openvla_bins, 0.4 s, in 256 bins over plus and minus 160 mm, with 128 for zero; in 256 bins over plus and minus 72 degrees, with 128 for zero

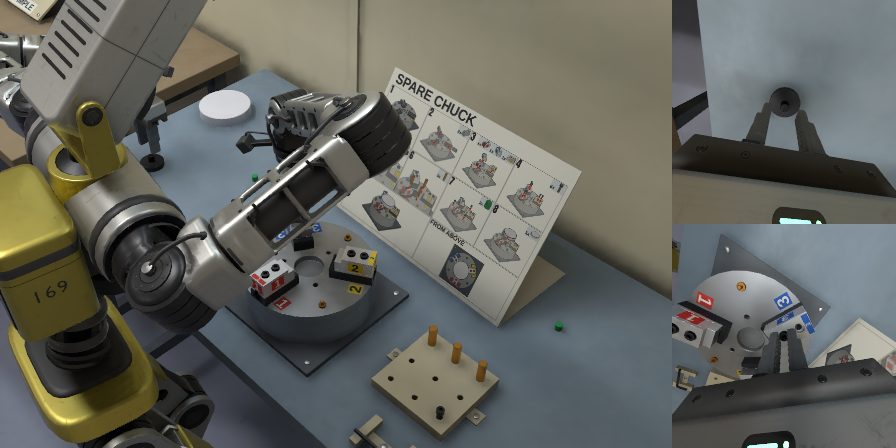R -65 -21 1337, 1 74 68, 3 -68 73, 12. L -395 -172 1627, 0 73 68, 70 49 -53, 34. Base. Camera 1032, -1 -74 -68

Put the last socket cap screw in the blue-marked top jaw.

128 128 128 128 128 129 62 128 128 128 128 128 128 79 128 128 128
